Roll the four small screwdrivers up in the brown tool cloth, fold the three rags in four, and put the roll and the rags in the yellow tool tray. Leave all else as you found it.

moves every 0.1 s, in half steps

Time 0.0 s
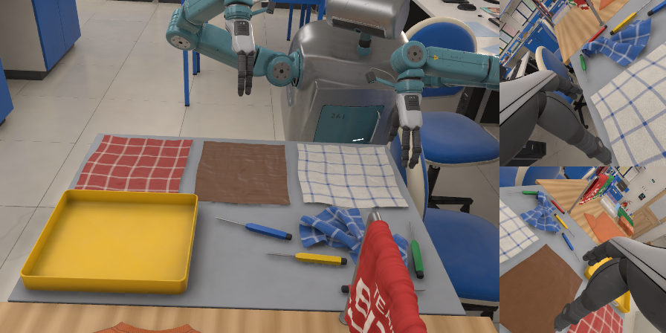C535 R499616509500600500507500400096t515488623i521606624m504606625e456610577 L596649488500600500493500600096t515512623i521394624m504394625e666611522

hold
B501496498
B504487493
B509474485
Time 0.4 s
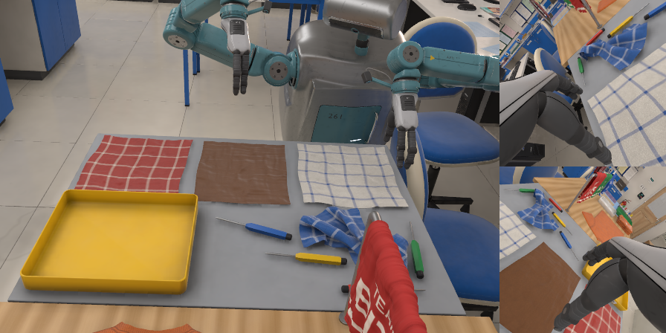C535 R494616509500600500506500400096t515488623i521606624m504606625e453609577 L590649487500600500494500600096t515512623i521394624m504394625e663611520

B513462478
B516452473
B517445470
B518442468
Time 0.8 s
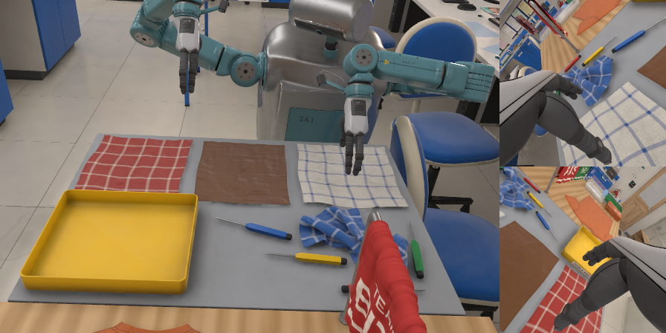C535 R463616509500600500497500400096t515488623i521606624m504606625e430610580 L557649478500600500503500600096t515512623i521394624m504394625e635611507

B518443468
B517446470
B515453474
B512462479
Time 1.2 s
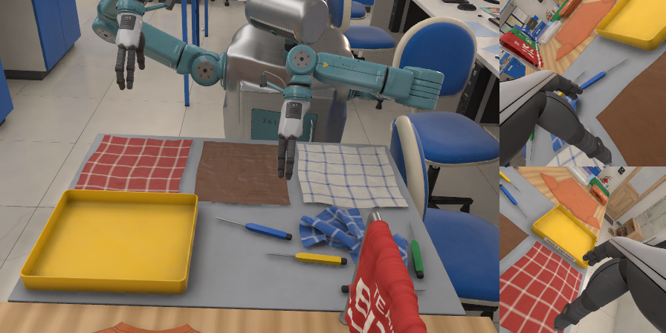C535 R433616511500600500489500401096t515488623i521606624m504606625e403610585 L524649473500600500510500599096t515512623i521394624m504394625e600611493

B508473484
B504486491
hold
hold
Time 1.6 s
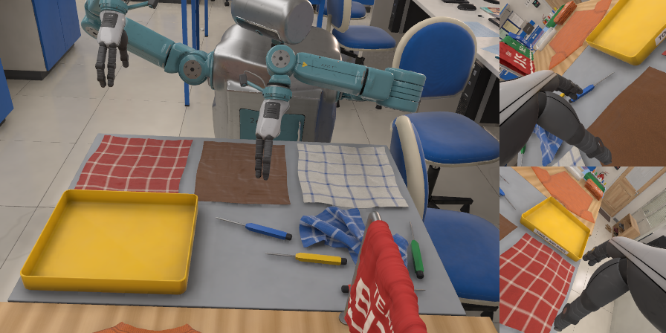C535 R422616513500600500486500401096t515488623i521606624m504606625e394610588 L513649472500600500514500599096t515512623i521394624m504394625e588611490

hold
hold
hold
hold
L500504492500502500500t500498501i500502501m500503500
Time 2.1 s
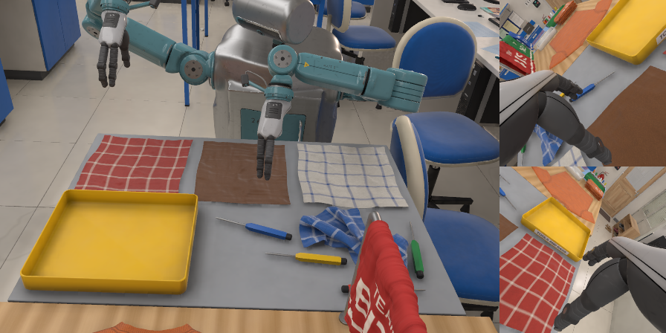C535 R423616512500600500486500401096t515488623i521606624m504606625e395610588 L513649472500600500514500599096t515512623i521394624m504394625e589611490

L499508482t500492501i500508501m500508500
L501510471500504500500t500489501i500511501m500512500
L499512464500506500500t500488500i500513500m500512500
L500516457500506500500t500488500i500511500m500512500
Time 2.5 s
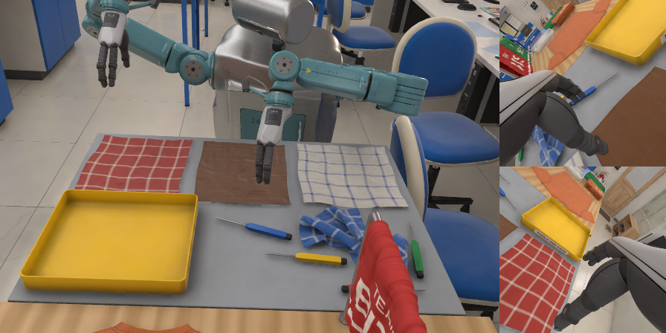C535 R423616512500600500486500401096t515488623i521606624m504606625e395610588 L513651466500600500517500599079t515501624i521407626m504406625e590613489

L500518455500506500500t500488500i500511500m500512500
L499518453498508500500t500486500i500512500m500512500
L497518454498508500500t500487500i500511500m500512500
L499518453500508500500t500489500i500510500m500511500
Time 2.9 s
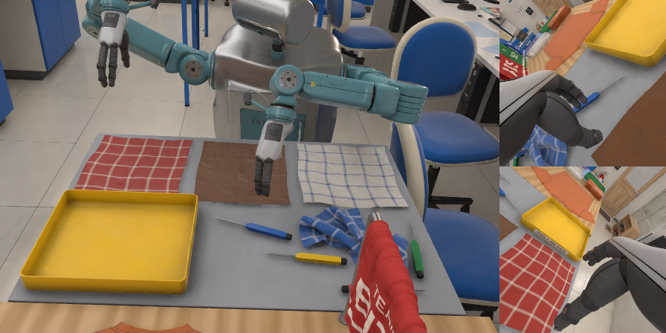C535 R423616512500600500486500401096t515488623i521606624m504606625e395610588 L512655456500600500522500598049t515485624i521421626m504421625e590617488

L499520453500508500500t500497500i500503500m500502500
L499518453500508500500t501485497i500511498m500505499e497512496
L497518454500508500500t500499500i500502500m500502500e495512497
L498516456498506502500t500492499i500507499m500505499e497514496
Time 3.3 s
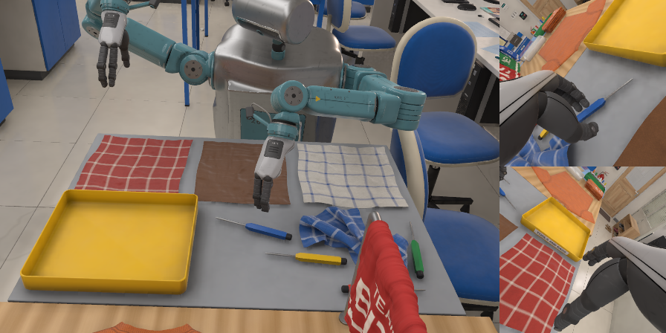C535 R423616512500600500486500401096t515488623i521606624m504606625e395610588 L512659446501600501528499596029t516474623i521431625m504428625e590620487

L498516460498506502500t499505501i500497500m500500501e497514496
L499514465500506500500i500497500
L499510474500504500500
L501508482
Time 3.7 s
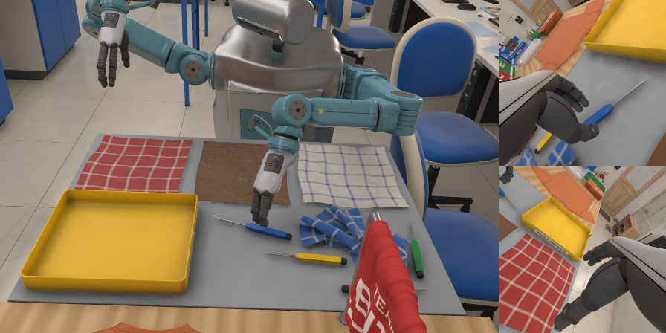C535 R423616512500600500486500401096t515488623i521606624m504606625e395610588 L512662439500600501532499595035t515478624i521428625m504428626e589623486

L499504486498502500500
Lm500500499
L500502498
hold
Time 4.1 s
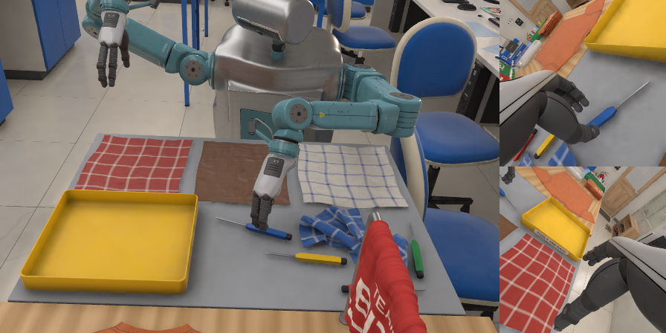C535 R423616512500600500486500401096t515488623i521606624m504606625e395610588 L512662437500600500532500595035t515478624i521428625m504428625e588624486

hold
L500506500
L500514500
L500522500
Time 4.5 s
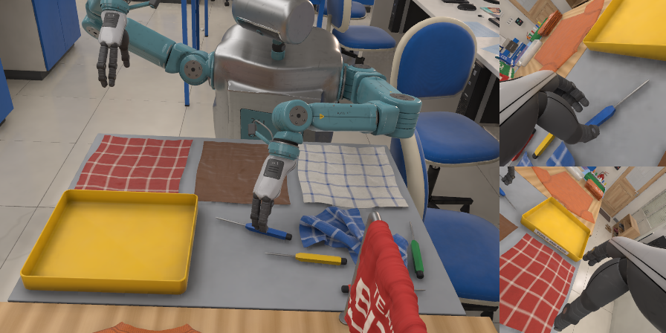C535 R423616512500600500486500401096t515488623i521606624m504606625e395610588 L512664437500600500532500595036t515478624i521428625m504428625e588625486

L500524500
L500524500
L500522500
L500518500
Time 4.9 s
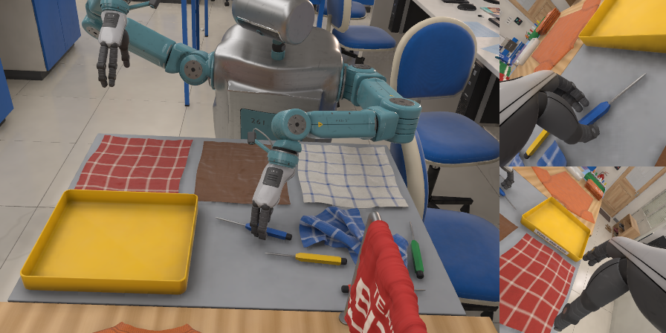C535 R423616512500600500486500401096t515488623i521606624m504606625e395610588 L512669437500600500532500595036t515478624i521428625m504428625e589627486

L500512500
hold
hold
hold
Lt500495500i500504500m500504500
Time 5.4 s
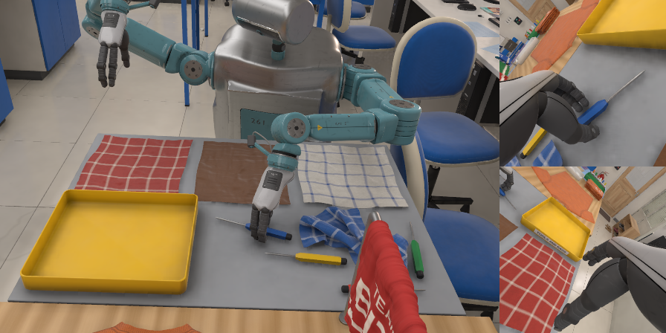C535 R423616512500600500486500401096t515488623i521606624m504606625e395610588 L512671437500600500532500595035t515478624i521428625m504428625e589628486

hold
Lm500504500
Lt500496500i500504500m500504500
Lt500496500m500504500
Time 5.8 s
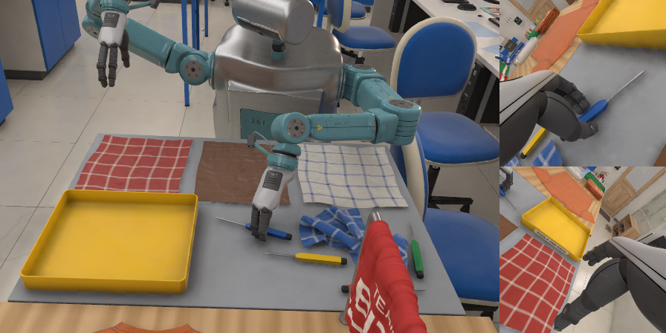C535 R423616512500600500486500401096t515488623i521606624m504606625e395610588 L512671437500600500532500595024t515473624i521433625m504433625e589628486

Li500503500m500504500
Lt500496500i500504500m500504500
Lt500496500m500504500
Li500504500m500504500
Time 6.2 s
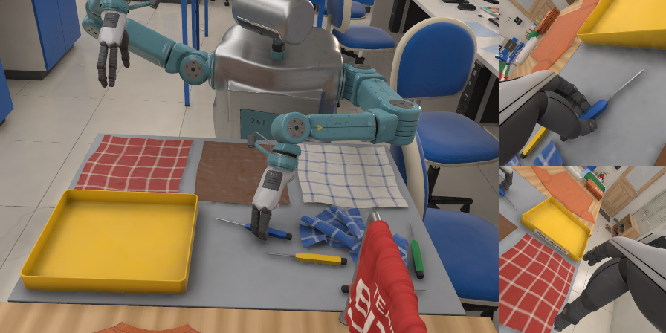C535 R423616512500600500486500401096t515488623i521606624m504606625e395610588 L512671437500600500532500595016t515469624i521437625m504438625e589628486

Lt500501500i500504500m500499500
Lt500499500i500499500m500501500
Lt501493498i500502499m500502499
Lt501487496i500505498m500504498
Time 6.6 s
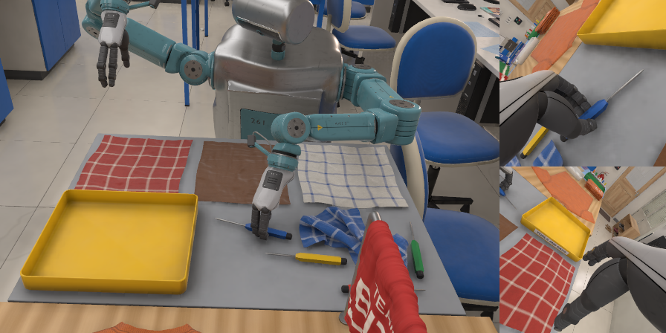C535 R423616512500600500486500401096t515488623i521606624m504606625e395610588 L512670437500600500532500595015t515468624i521438625m504438625e589628486

Lt501486496i500507498m500504498
Lt501488497
Li499507498m500504499
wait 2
L501486504
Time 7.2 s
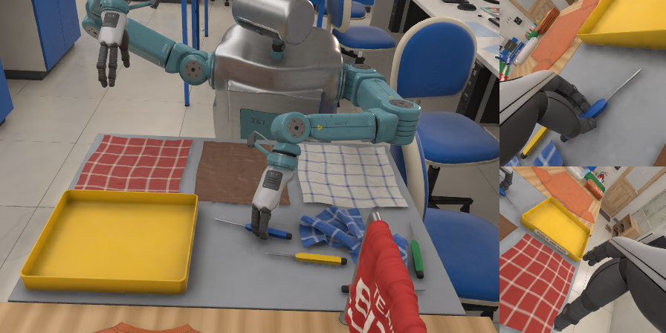C535 R423616512500600500486500401096t515488623i521606624m504606625e395610588 L512670437500600500532500595013t516467624i521438625m504438625e589628486

L500468512
L500460520t500488496i500508497m500506498e505474505
L498464531502498500500e503472506
L497474547504496499500e501478504
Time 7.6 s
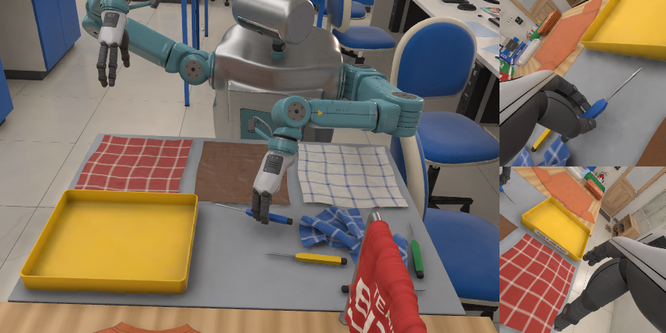C535 R423616513500600500486500401096t515488623i521606624m504606625e395609588 L512663441500600500532500595013t515467624i521439625m504439625e590624486

L494480562506494501500e501480504
L492482575510490500500
L492486583512486498500
L490490587512486498500
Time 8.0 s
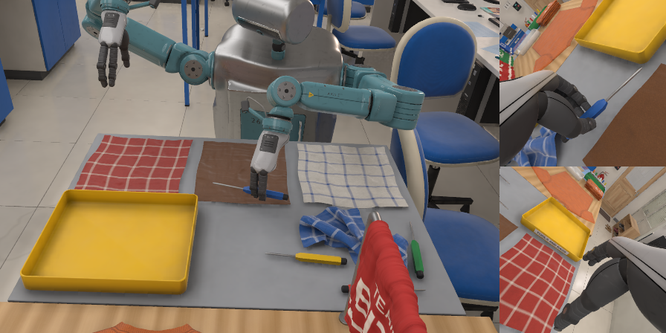C535 R423616512500600500486500401096t515488623i521606624m504606625e395609588 L510660459500600507523493597013t515467624i521439624m504439625e589620487

L492492587512484498500
L492496585512486498500e480482504
L492500585512486498500e478482504
L492502587512486498500e472488503
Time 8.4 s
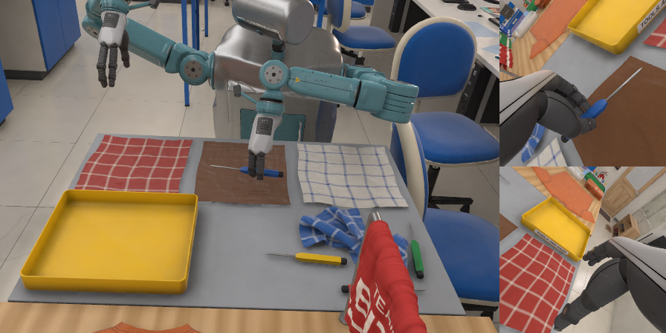C535 R423616512500600500486500401096t515488623i521606624m504606625e395610588 L508659478500599515513485598013t515467624i521439624m504439625e585616488

L491504589512486498500e473478507
L490508587511488496500e470462514
L494512583511488496500e472470512
L494514566508490498500e476476511
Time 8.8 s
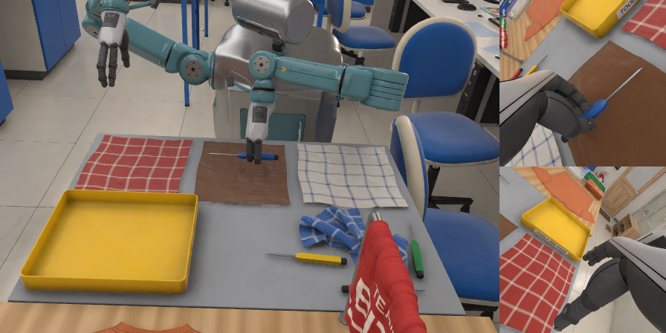C535 R423616513500600500486500401096t515488623i521606624m504606625e395610588 L507661497500597523503477597013t515467624i521439624m504439625e579611490

L495516550506494499500e478476512
L497524535e485488507
L498532523
L498532511
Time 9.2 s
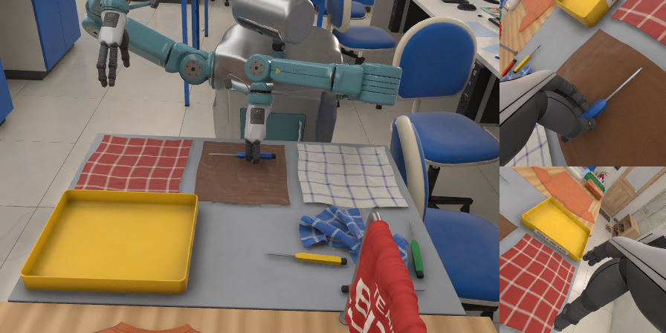C535 R423616513500600500486500401096t515488623i521606624m504606625e395609588 L506666503500597524501476597013t515467624i521439624m504439625e575608491

L499524504
L498512502
hold
L500502500
